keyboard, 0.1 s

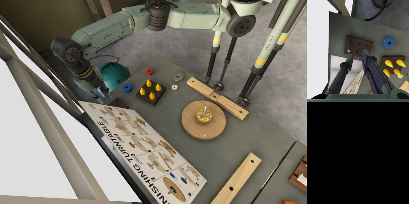R -290 537 386, 4 100 -2, 57 -1 82, 25. Base. Camera 661, -12 84 53, 99 14 0

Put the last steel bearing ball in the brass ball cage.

> a3 f13 s12 e3
